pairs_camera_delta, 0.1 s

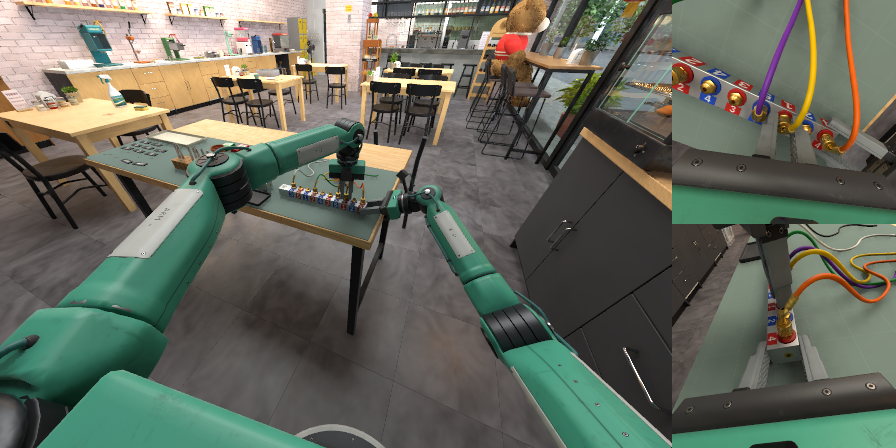R 100 -56 766, -86 7 51, 38 -59 71, 35. L 35 -99 772, 0 77 64, 99 7 -8, 15. Camera 468, 0 -77 -64

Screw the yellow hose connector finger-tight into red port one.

R: position x=+0 y=+0 z=+0 grip=-10 | L: position x=+0 y=+0 z=+0 rotation rx=+0.0 ry=+21.5 rz=+17.9 grip=-7
